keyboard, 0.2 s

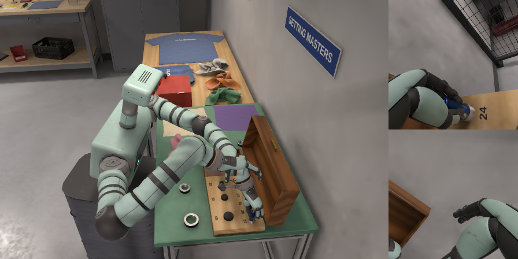R 134 683 661, 32 94 11, 94 -31 -10, 81, tips 13 -10 103, 18 89 104, 3 90 105. L 195 934 712, 1 100 -2, -69 2 73, 6, tips 13 -31 104, 18 -50 105, 3 -50 105. Base. Camera 1847, -1 60 80, 100 2 0

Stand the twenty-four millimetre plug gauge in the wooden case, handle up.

L> f4 x6
